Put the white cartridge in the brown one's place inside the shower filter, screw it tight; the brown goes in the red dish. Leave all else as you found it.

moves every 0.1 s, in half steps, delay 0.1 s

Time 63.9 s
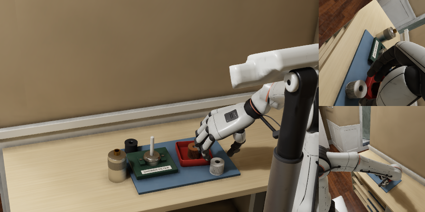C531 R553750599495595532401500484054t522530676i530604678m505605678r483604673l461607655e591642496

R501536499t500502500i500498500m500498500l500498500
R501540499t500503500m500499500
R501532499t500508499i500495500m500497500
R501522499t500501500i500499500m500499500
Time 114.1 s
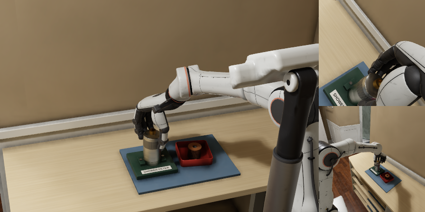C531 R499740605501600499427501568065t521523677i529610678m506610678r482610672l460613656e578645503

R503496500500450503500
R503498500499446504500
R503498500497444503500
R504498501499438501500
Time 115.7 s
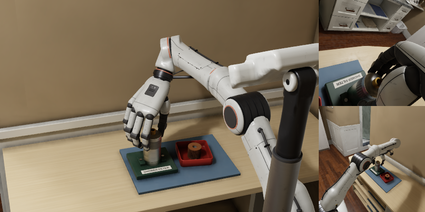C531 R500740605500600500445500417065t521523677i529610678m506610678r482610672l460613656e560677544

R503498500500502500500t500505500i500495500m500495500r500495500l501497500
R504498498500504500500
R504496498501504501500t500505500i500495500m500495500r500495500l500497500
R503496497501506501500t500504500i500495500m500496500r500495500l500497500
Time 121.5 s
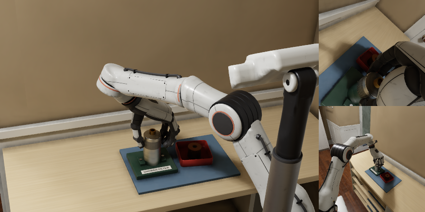C531 R499741605500600500590500544055t520528676i531605678m505604677r482600673l461603656e548663518

R501480499500494500500t501490500i499509500m500510500r500513500l500513500
R503458497500488500500t501484500i499513500m500514501r500516500l500517500
R505426494500482500500t501484500i499516500m500516500r500518500l500518499
R508408491500476500500t500489500m500512500r500514500l501509500
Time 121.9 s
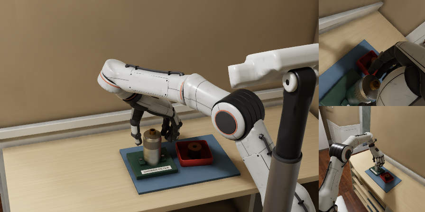C531 R500733605501600500586499552086t521513677i530619679m505620678r482618673l461622655e551659516

R515418481507472504500m500505500l501503500
R522444471514472508500l500502500
R527458462520472511500l500503499
R531464458522474512500
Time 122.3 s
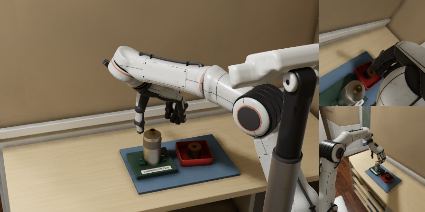C531 R503719600495599509572497569096t521507677i530625678m505625678r482626673l461626655e565648502

R534466458522476512500
R534468458522476512500
R527474465517480508500
R520482475512486505500
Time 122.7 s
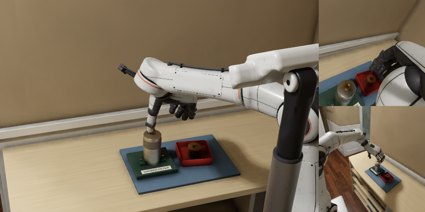C531 R509712592484596524558490581096t521507677i530625678m505625678r482626673l462628655e584642486

R511490488506492503500
hold
R501498499
hold
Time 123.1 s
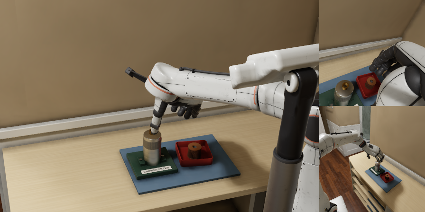C531 R510711591482595525557489582096t521507677i530625678m505625678r482626673l462628655e588641483

hold
hold
hold
hold
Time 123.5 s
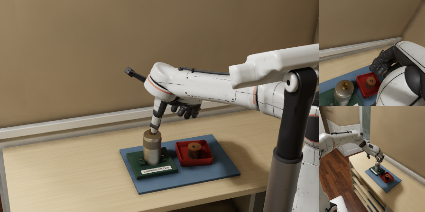C531 R510711591483595525557489582096t521507677i530625678m505625678r482626673l462628655e587641483

hold
hold
hold
hold
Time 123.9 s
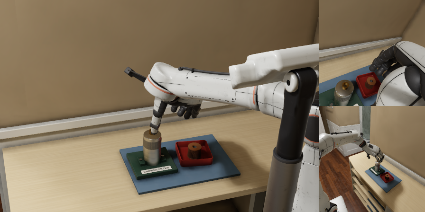C531 R510711591483595525557489582096t521507677i530625678m505625678r482626673l462628655e587641483

done
